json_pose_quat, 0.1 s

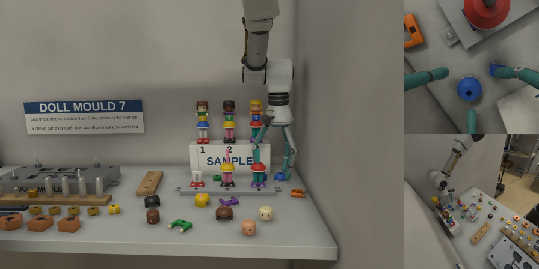R 357 -751 27, 0 0 -100, 98 20 0, 75, tips 0 -44 199, 38 23 199, -38 22 199. Base. Camera -541 -339 344, 96 -20 -20, -21 -98 -3
{"arm": {"position": [0.357, -0.751, 0.027], "rotation": [0.000, 0.632, 0.775, 0.000], "gripper": 0.075, "thumb": [0.000, -0.044, 0.199], "index": [0.038, 0.023, 0.199], "middle": [-0.038, 0.022, 0.199]}, "base": [0.000, 0.000, 0.000]}

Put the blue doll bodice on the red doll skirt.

{"arm": {"position": [0.337, -0.754, 0.026], "rotation": [0.000, 0.632, 0.775, -0.001], "index": [0.038, 0.022, 0.199]}}
